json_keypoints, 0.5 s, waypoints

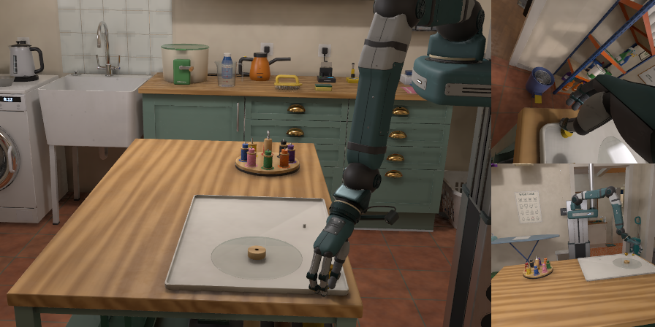R 358 492 892, 7 11 -99, 54 83 13, 27, tips 15 26 124, 24 68 126, 7 68 125. Base. Camera 399 1516 1469, 12 -94 -31, -99 -13 2
{"arm": {"points": [350.2, 479.4, 1010.7, 345.7, 472.7, 888.6, 371.0, 512.0, 894.7], "thumb": [15.3, 26.0, 124.3], "index": [24.0, 68.3, 125.6], "middle": [6.5, 68.1, 125.4]}, "base": [0.0, 0.0, 0.000]}

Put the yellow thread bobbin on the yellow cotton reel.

{"arm": {"points": [383.7, 454.4, 1007.0, 376.5, 445.2, 885.3, 405.2, 483.0, 890.0], "thumb": [15.4, 25.2, 124.3], "index": [24.1, 68.7, 125.6], "middle": [6.5, 68.2, 125.2]}}
